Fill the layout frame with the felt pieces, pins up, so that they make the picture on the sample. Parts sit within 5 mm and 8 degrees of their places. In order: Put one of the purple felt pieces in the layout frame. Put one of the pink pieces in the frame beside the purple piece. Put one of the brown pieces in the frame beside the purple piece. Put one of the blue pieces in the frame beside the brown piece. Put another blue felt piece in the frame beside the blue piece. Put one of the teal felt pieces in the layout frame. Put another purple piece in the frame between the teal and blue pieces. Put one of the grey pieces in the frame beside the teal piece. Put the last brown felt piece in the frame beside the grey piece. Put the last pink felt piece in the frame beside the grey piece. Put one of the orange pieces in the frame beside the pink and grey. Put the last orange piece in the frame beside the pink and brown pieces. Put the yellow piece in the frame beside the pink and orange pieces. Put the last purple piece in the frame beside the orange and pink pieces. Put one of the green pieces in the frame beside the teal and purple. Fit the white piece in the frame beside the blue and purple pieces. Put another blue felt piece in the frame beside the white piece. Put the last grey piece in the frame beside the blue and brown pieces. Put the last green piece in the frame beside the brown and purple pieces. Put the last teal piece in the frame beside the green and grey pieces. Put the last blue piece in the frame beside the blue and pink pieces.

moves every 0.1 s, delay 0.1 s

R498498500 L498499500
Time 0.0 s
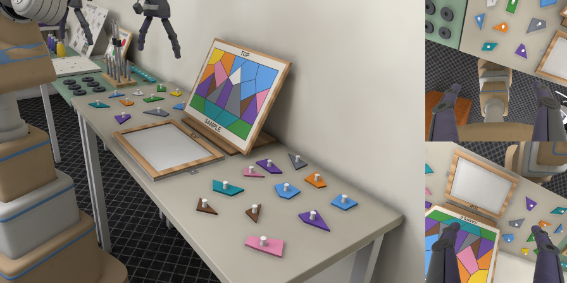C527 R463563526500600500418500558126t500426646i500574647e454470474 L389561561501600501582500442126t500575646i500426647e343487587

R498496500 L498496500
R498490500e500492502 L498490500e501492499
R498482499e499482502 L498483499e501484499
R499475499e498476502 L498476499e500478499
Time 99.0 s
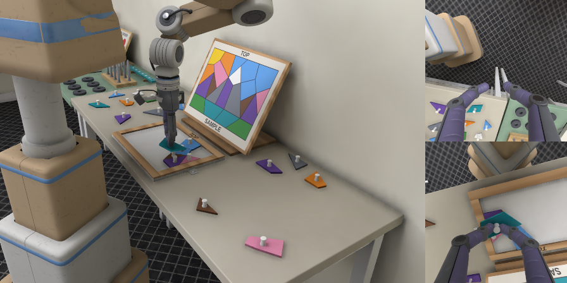C527 R474612475500600500471500596006t500489646i500512647e524521468 L340588563499600499425500567025t500521646i500479646e295494549

R460500531500509501500e460494542
R464501529501508501500
R468503526501508500500
R475503521500506500500e474502516
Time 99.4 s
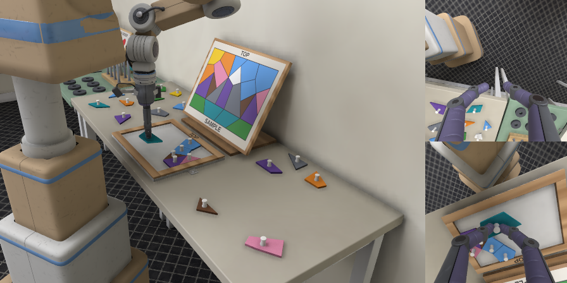C527 R458613488500600500484500599006t500489646i500512647e507520486 L340588563499600499425500566025t500521646i500479646e295495549

R482503516500505501500
R488504511501503501500
R493506506
R497506502
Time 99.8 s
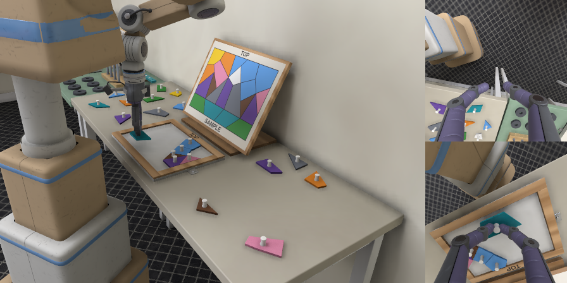C527 R450615495499600499490500600006t500489646i500512647e498522491 L340588563499600499425500566025t500521646i500479646e295495549

R500506501
R501505500
R502504499
hold
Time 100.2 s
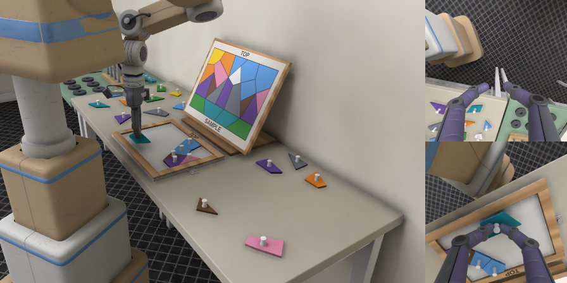C527 R450618496499600500490500600006t500489646i500512647e497524491 L340587563499600499425500566025t500521646i500479646e295495549

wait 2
R500499499
hold
R500502499
R501504498
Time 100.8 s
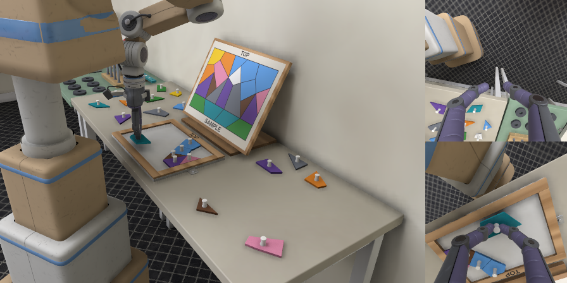C527 R450618496499600500490500600006t500489646i500512647e497524490 L340587563499600499425500566025t500521646i500479646e295495549

R501505498
R501505499
R501505500
R501504500
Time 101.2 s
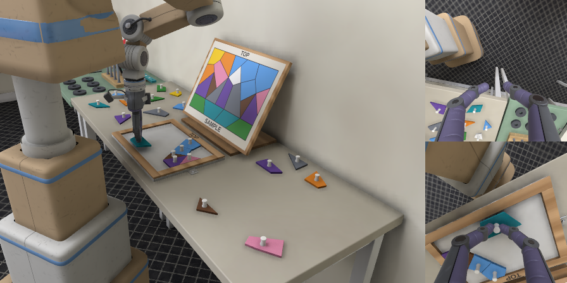C527 R450621496499600500490500600006t500489646i500512647e497526490 L340587563499600499425500566025t500521646i500479646e295495549

R500502499t500504498i500495499
hold
R500499499
hold
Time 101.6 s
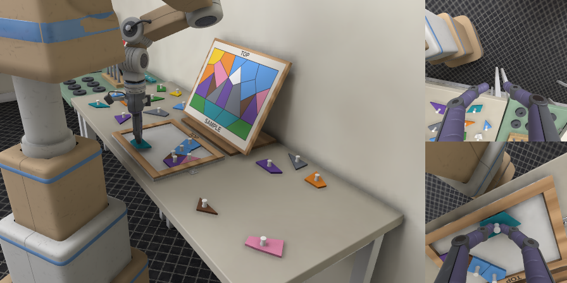C527 R450622496499600500490500600006t500490646i500512647e497527489 L340587563499600499425500566025t500521646i500479646e295495549

hold
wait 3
R501499498
hold
hold
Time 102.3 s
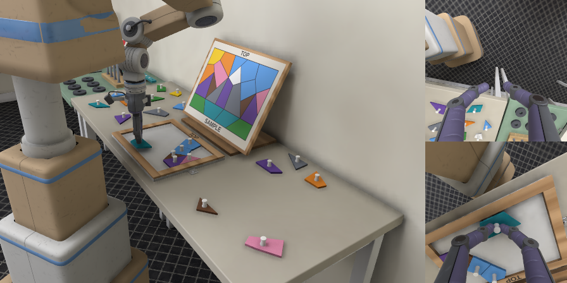C527 R451622496499600500490500600006t500490646i500512647e497527489 L340587563499600499425500566025t500521646i500479646e295495549

hold
R500500499500501500500
hold
R500502498
R500503498
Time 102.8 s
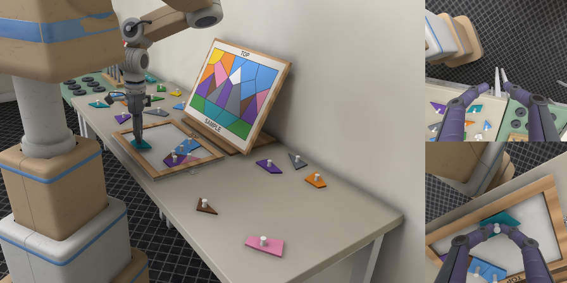C527 R451622496499600500491500600006t500490646i500512647e497527489 L340587563499600499425500566025t500521646i500479646e295495549

R500503498
R500502498
hold
R500500499
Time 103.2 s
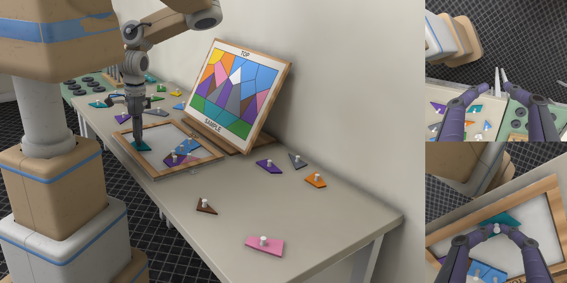C527 R450624496499600500491500600006t500489646i500512647e496528489 L340587563499600499425500566025t500521646i500479646e295495549

hold
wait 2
Rt500502499i500497499
Rt500501500i500499500
Rt500498500i500502500
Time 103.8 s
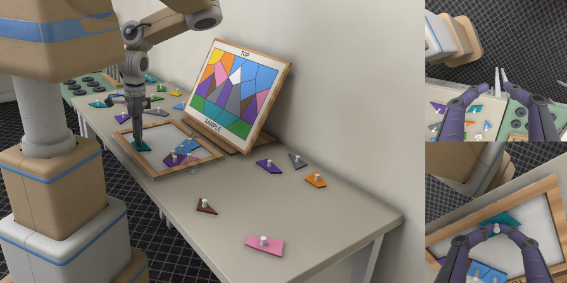C527 R450624496499600500491500600006t500489646i500512647e496528489 L340587563499600499425500566025t500521646i500479646e295495549

Rt500496500i500505500
Rt500492500i500509500
Rt500493500
Ri500504500
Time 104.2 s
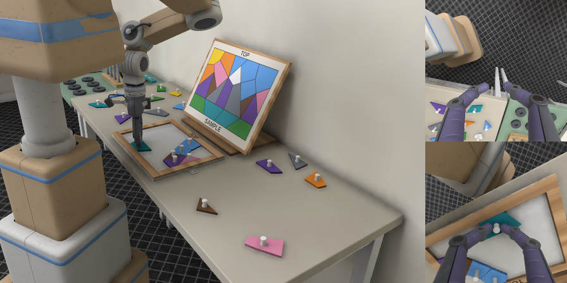C527 R450624496499600500491500600015t500484646i500516647e496528489 L340587563499600499425500566025t500521646i500479646e295495549

hold
hold
hold
R501494498
R501488498
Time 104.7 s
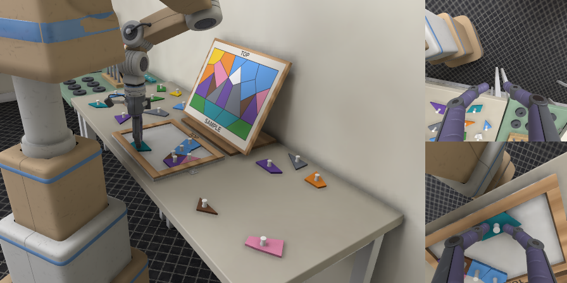C527 R450623496499600500491500600023t500480646i500520647e497528489 L340588563499600499425500566025t500521646i500479646e295495549

R501482497e502487505
R502479493
R504481480
R507485467
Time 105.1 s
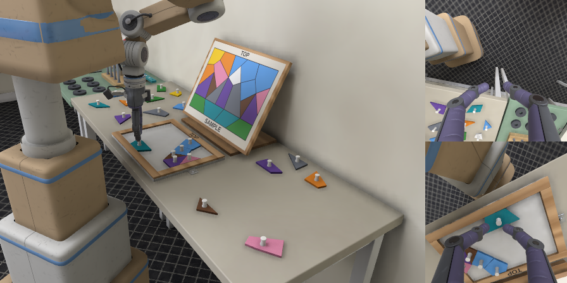C527 R451617494499600500491500600023t500480646i500520647e498524490 L340588563499600499425500566025t500521646i500479646e295495549

R518489461
R529493461
R536496465500501500500
R540497469e539493469
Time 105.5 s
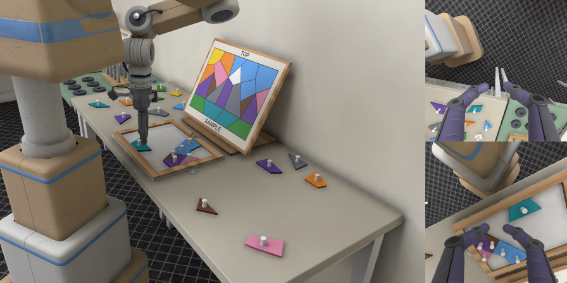C527 R462613477499600501491499600023t500480646i500520647e511523482 L340587562499600499425500566025t500521646i500479646e295495549

R544498476
R548499481
R550499485
R551498489499501500500
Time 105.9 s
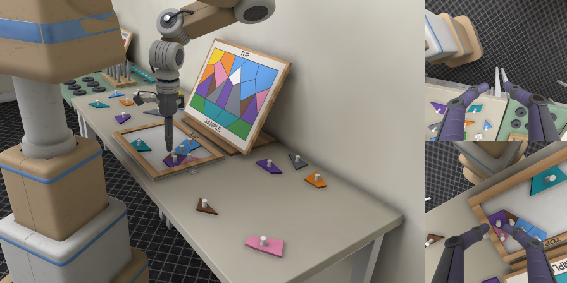C527 R479612469499600500492500600023t500480646i500520647e525520468 L340587563499600499425500566025t500521646i500479646e295495549

R551498492
R551498494
R551500497
R550502499e506486468
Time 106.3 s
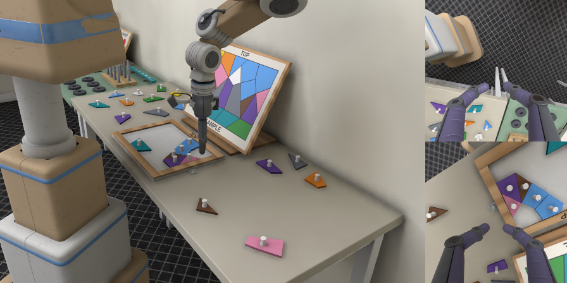C527 R504612467499600499493500600023t500480646i500520647e538511439 L341587562499600499425500566025t500521646i500479646e295495549

R550502501500500499500
R550500502
R550500504
R551500505
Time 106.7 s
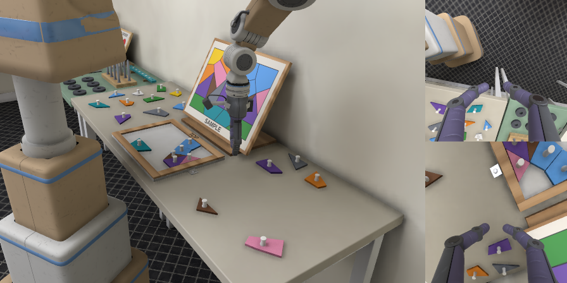C527 R522613468499600499493501600023t500480646i500520647e539507431 L341587562499600499425500566025t500521646i500479646e295494549

R548501506
R540502505
R529504504
R520507503500501499500
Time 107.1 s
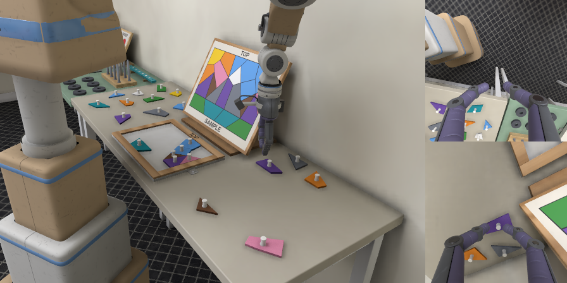C527 R542614471499600499493501600023t500480646i500520647e539507431 L341587562499600499425500566025t500521646i500479646e295494549

R509509501
R502511500
R499509500
R499506500
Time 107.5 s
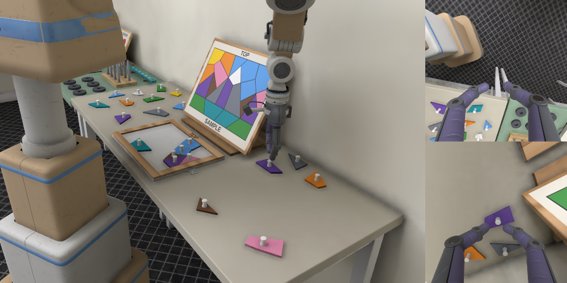C527 R545619471499600499494501600023t500480646i500520647e539509434 L341587562499600499425500566025t500521646i500479646e295494549

R498505499
R499504500
hold
R499499499
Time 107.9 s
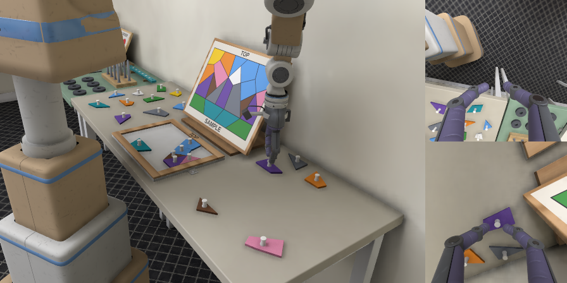C527 R545621472500600499494501600023t500480646i500520647e538511435 L341587562499600499425500566025t500521646i500479646e295494549

hold
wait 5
R498499500
hold
R499498499
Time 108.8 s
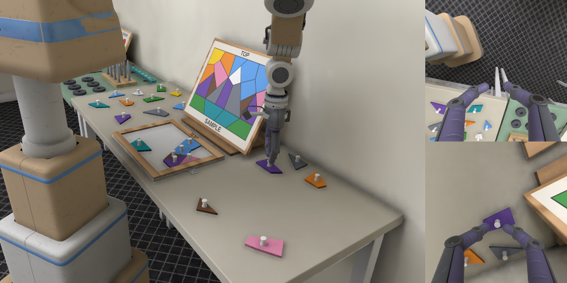C527 R545621472500600499494501600023t500480646i500520647e538511435 L341587562499600499425500566025t500521646i500479646e295494549

hold
R500500499
R500503500
R500505500
R500506500
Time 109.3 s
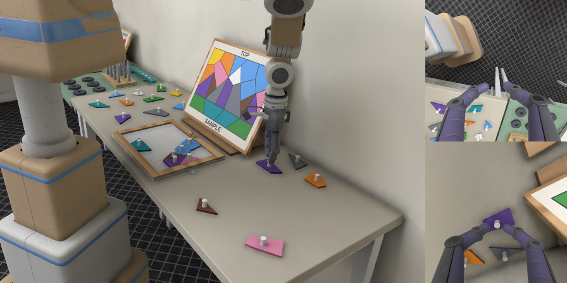C527 R545622472500600499494501600023t500480646i500520647e538511435 L341587562499600499425500566025t500521646i500479646e295494549

R500506499e499502507
R499504499
R499502499
R499501499
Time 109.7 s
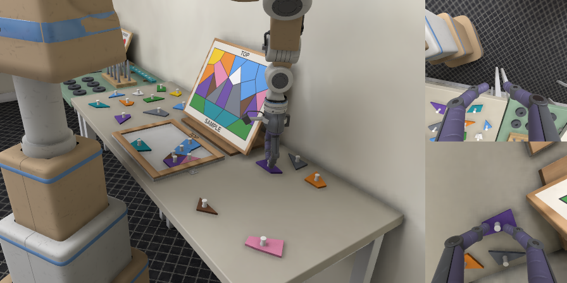C527 R545625472500600499494501600023t500480646i500520647e538513437 L341587562499600499425500566025t500521646i500479646e295494549

hold
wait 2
Rt500505500i500494500
hold
Rt500505500i500494500
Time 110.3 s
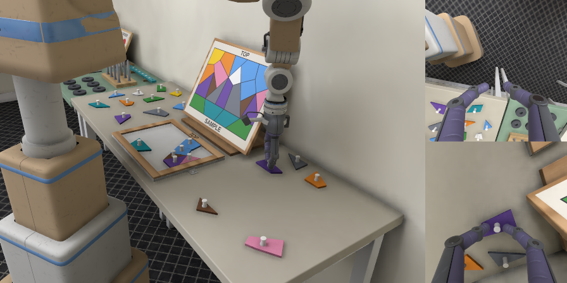C527 R545626472500600499494501600021t500481646i500519647e538513438 L341587562499600499425500566025t500521646i500479646e295494549

Rt500505500i500494500
Rt500505500i500494500
Rt500505500i500494499
Rt500503498i500494497
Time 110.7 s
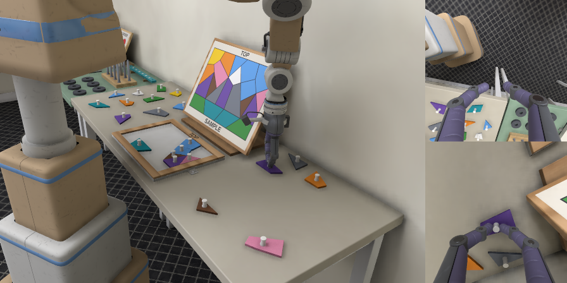C527 R545626472500600499494501600009t500487646i500513648e538513438 L341587562499600499425500566025t500521646i500479646e295494549

Ri500494497
hold
hold
Ri500496498
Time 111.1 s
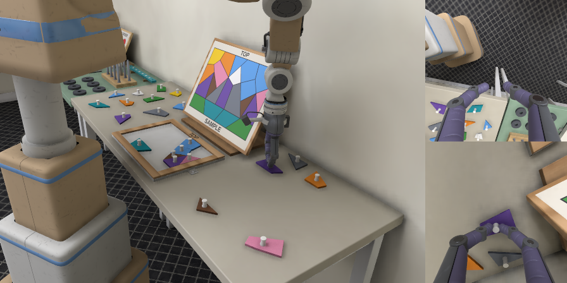C527 R545626472500600499494501600007t500487646i500511647e538513438 L341587562499600499425500566025t500521646i500479646e295494549

R499496499
R499491500
R499483500
R497477499500499500500
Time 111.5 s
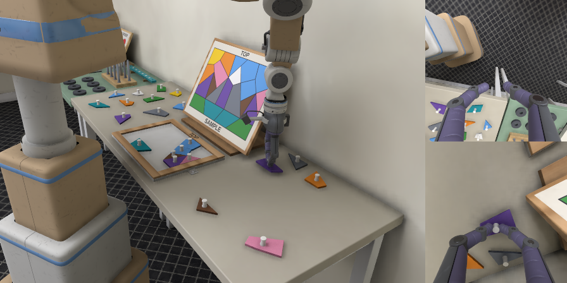C527 R545624472500600499494501600008t500487646i500511646e538512437 L341587562499600499425500566025t500521646i500479646e295494549

R488477496500495500500
R473484491500488500500
R462490488500483500500
R457493488500481501500
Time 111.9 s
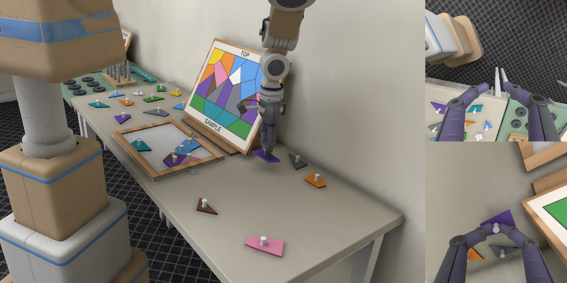C527 R540616470500600500486500599008t500487646i500511646e539507431 L341587562499600499425500566025t500521646i500479646e295494549

R456494490499481501500
R456495492499481500500
R456495494500481500500
R456494495500481501500
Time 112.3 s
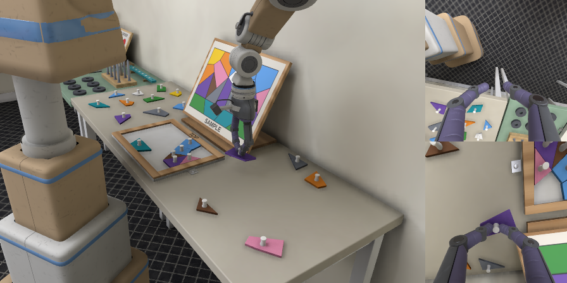C527 R521614466500600499458501591007t500487646i500511646e539507430 L341587562499600499425500566025t500521646i500479646e295494549

R455494495500481501500
R456494496500481500500
R457495498500481500500
R454497499499480501500
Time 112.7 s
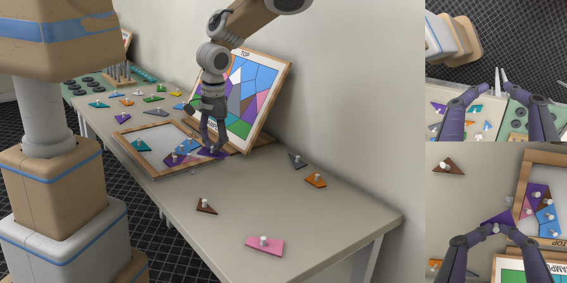C527 R503612465501600500435501576007t500487646i500511646e538510438 L341587562499600499425500566025t500521646i500479646e295494549

R454499501499481501500
R454499503500481500500
R457498506500481500500e469514558
R458498510500481500500e461507561
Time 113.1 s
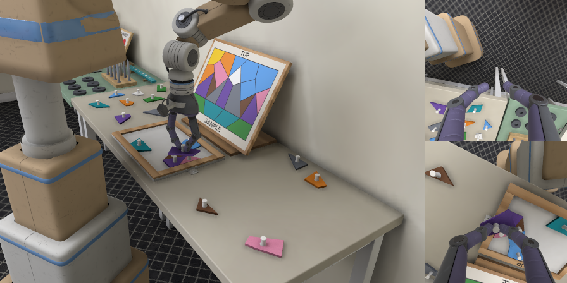C527 R483611465500600499416501554007t500487645i500511646e531518459 L341587562499600499425500566025t500521646i500479646e295494549

R461498516499481500500
R464498524500481500500
R472498531500481500500
R483498537500481500500
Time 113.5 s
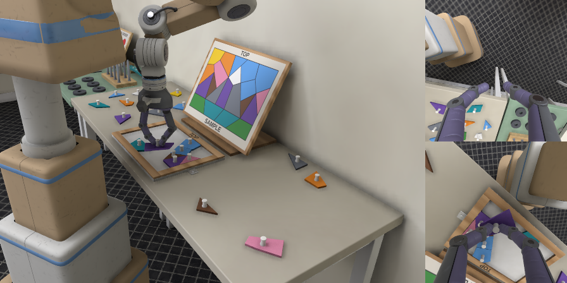C527 R466611473501600499404501528007t500487645i500511646e513520481 L340587563499600499425500566025t500521646i500479646e295495549

R493500541500481501500e491488512
R502502540500482501500
R506503535501484501500
R509503527501487500500e502499498
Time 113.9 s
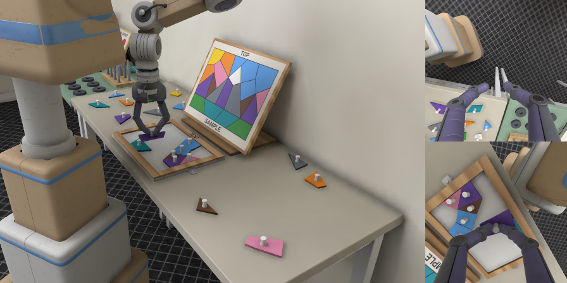C527 R462611489501600498400501501007t500487645i500511646e508516487 L340588563499600499425500566025t500521646i500479646e295495549

R508504517501491500500
R506506509501494500500
R503507505
R501507501500499500500
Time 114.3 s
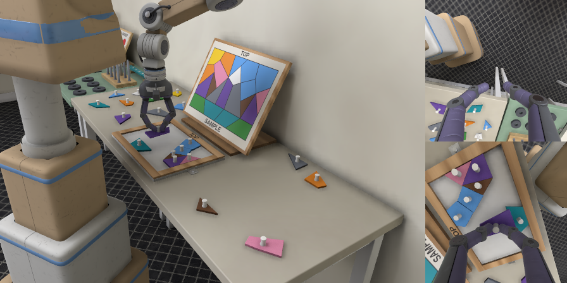C527 R465614498501600499401501486007t500487645i500511646e508516486 L340587563499600499425500567025t500521646i500479646e295495549

R500507499
R500506499
R500503500501500500500
hold
